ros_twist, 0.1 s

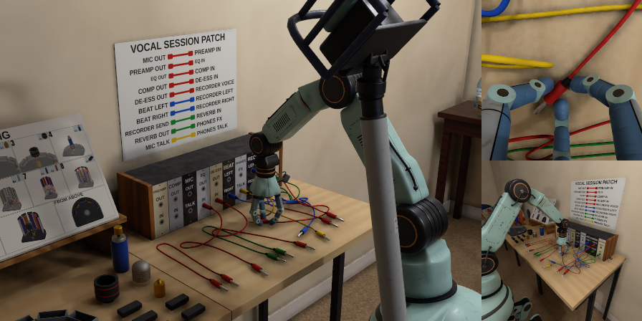R 464 -23 15, 0 0 -100, -83 56 0, 23, tips 0 -19 147, 17 10 147, -17 10 146. Base. Camera -597 1187 782, 65 -68 -33, -72 -69 0

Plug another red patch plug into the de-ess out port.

twist: {linear: {x: 0.000, y: 0.000, z: 0.000}, angular: {x: 0.00, y: 0.00, z: 0.00}}
gripper: {position: 0.023}
thumb: {thumb_x: 0.000, thumb_y: 0.000, thumb_z: 0.000}
index: {index_x: 0.000, index_y: 0.000, index_z: 0.000}
middle: {middle_x: 0.000, middle_y: 0.000, middle_z: 0.000}
cmd_vel: {linear: {x: 0.000, y: 0.000}, angular: {z: 0.00}}
